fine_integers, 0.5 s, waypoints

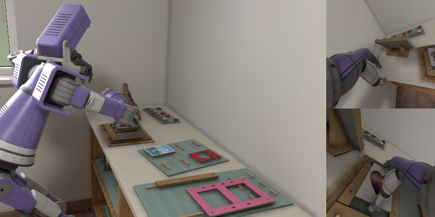R 525 116 27, 6 7 -100, 96 -26 3, 96, tips 15 -23 117, 21 113 120, 4 113 122, -12 114 118. L 397 362 253, 0 0 -100, -94 -34 0, 20, tips 15 -22 124, 15 -72 125, 7 -44 74, -10 -40 66. Base. Camera -343 -1411 661, 57 77 -29, 81 -58 4
52454,11563,2721,-24725,-18924,-1389,9600,1482,-2309,11730,2117,11308,12041,407,11347,12160,-1250,11359,11767,39688,36222,25272,-25689,18039,-46,2046,1542,-2222,12418,1529,-7159,12518,663,-4378,7377,-1005,-3993,6587,0,0,0

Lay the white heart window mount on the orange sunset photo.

52454,11563,2521,-24730,-18925,-1394,9600,1432,-2309,11730,2116,11184,12037,409,11212,12198,-1245,11217,11811,39683,36213,25286,-25688,18040,-46,2119,1530,-2247,12415,1514,-7196,12514,636,-4339,7304,-1004,-3996,6528,-13,8,4
